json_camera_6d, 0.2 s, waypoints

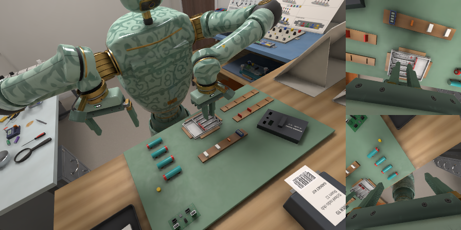R -170 35 503, 19 70 69, -97 22 5, 110. L 137 -2 629, 19 71 67, -86 45 -23, 18. Base. Camera 533, -20 -70 -68
{"right": {"position": [-0.170, 0.035, 0.503], "rotation": [0.120, 0.682, -0.722, -0.974, 0.222, 0.048], "gripper": 0.110}, "left": {"position": [0.137, -0.002, 0.629], "rotation": [0.472, 0.534, -0.701, -0.860, 0.454, -0.233], "gripper": 0.018}, "base": [0.000, 0.000, 0.000]}

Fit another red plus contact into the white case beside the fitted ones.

{"right": {"position": [-0.169, 0.035, 0.503], "rotation": [0.120, 0.682, -0.722, -0.974, 0.222, 0.047], "gripper": 0.110}, "left": {"position": [0.187, -0.021, 0.630], "rotation": [0.473, 0.536, -0.699, -0.859, 0.457, -0.231], "gripper": 0.018}, "base": [0.000, 0.000, 0.000]}
